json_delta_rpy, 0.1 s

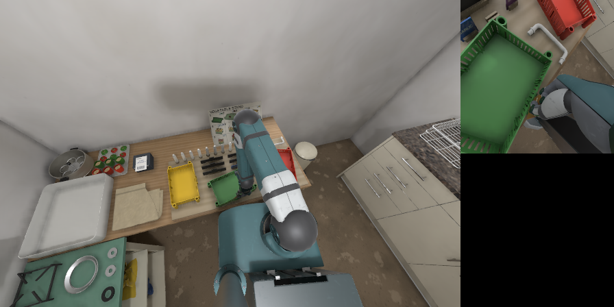R 317 101 88, -12 59 -80, 9 -80 -60, 0, tips 21 53 117, 21 42 64, 5 41 112. Base. Head -4 58. Camera 9 169 1080, 53 -3 -84, -6 -100 0

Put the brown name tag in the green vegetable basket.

{"arm": {"position": {"x": -0.1, "y": 0.0, "z": 6.0}}}
